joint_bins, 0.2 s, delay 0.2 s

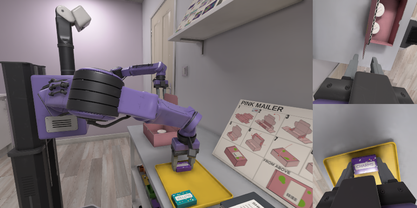R joints 112 68 51 103 -54 -75 -35, 488 -326 19, 2 21 -98, 99 -12 0, 61. L joints 116 33 72 74 -28 -108 -17, 583 167 231, 0 -14 -99, -100 0 0, 35. Torso joints 644. Base. Camera 212 -817 362, 32 93 -16, 95 -32 0

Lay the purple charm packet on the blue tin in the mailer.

138 130 129 131 135 116 133 149 128 128 128 128 128 128 128 96 128 128 128 128
